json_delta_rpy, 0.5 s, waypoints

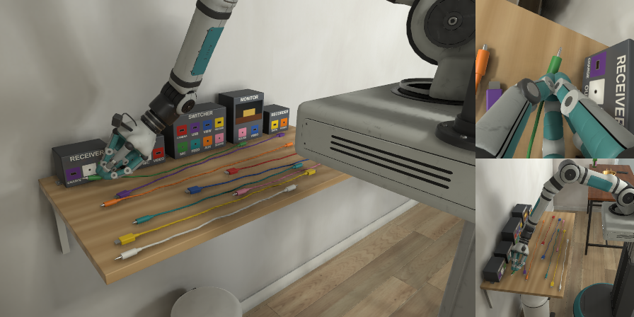R 659 326 976, 21 72 -66, 85 -46 -23, 0, tips 0 -8 149, 8 -2 151, 4 7 151, -4 1 149, -11 -7 148. Base. Camera -161 588 1336, 71 -59 -38, -63 -77 1

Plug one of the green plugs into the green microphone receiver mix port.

{"arm": {"position": {"x": -14.1, "y": 10.0, "z": 7.6}, "rotation": {"roll": -8.5, "pitch": 5.6, "yaw": -1.7}, "grip": 0.35, "thumb": {"thumb_x": 0.0, "thumb_y": 33.0, "thumb_z": -25.0}, "index": {"index_x": -46.2, "index_y": 15.2, "index_z": -39.1}, "middle": {"middle_x": -28.1, "middle_y": -40.9, "middle_z": -39.9}, "ring": {"ring_x": 27.1, "ring_y": -34.0, "ring_z": -37.0}, "little": {"little_x": 36.2, "little_y": 16.8, "little_z": -34.0}}}
